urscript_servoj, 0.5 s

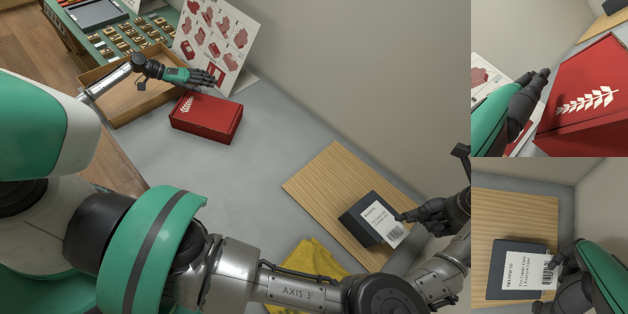R joints 76 93 -63 57 89 -92 31, 326 -693 156, -22 54 -81, 34 -73 -59, 34, tips 15 13 125, 15 81 125, 7 44 74, -10 41 66, -21 39 59. L joints 60 20 -42 58 98 -58 -67, 638 26 54, 13 -42 -90, -27 86 -44, 30, tips 55 -104 75, 26 -143 97, 5 -153 102, -18 -145 97, -40 -123 85. Torso joints 227. Base. Camera 14 -312 734, 51 12 -85, 30 -95 4
servoj([1.3206, 1.6146, -1.0985, 0.9945, 1.5543, -1.6139, 0.5368]) # right
rq_move(164) # right
set_thumb([0.015, 0.013, 0.125]) # right
set_index([0.015, 0.081, 0.125]) # right
set_middle([0.007, 0.044, 0.074]) # right
set_ring([-0.010, 0.041, 0.066]) # right
set_little([-0.021, 0.039, 0.059]) # right
servoj([1.0400, 0.3454, -0.7357, 1.0174, 1.7102, -1.0205, -1.1625]) # left
rq_move(176) # left
set_thumb([0.055, -0.104, 0.075]) # left
set_index([0.026, -0.143, 0.097]) # left
set_middle([0.005, -0.153, 0.102]) # left
set_ring([-0.018, -0.145, 0.097]) # left
set_little([-0.040, -0.123, 0.085]) # left
set_torso([0.227])
set_base([0.000, 0.000, 0.0000])

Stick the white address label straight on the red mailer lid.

servoj([1.2745, 1.6175, -1.1441, 0.9574, 1.5985, -1.5349, 0.4980]) # right
set_thumb([0.016, 0.013, 0.125]) # right
set_middle([0.007, 0.044, 0.075]) # right
set_little([-0.022, 0.039, 0.059]) # right
set_thumb([0.056, -0.104, 0.075]) # left
set_index([0.027, -0.143, 0.097]) # left
set_little([-0.040, -0.122, 0.085]) # left
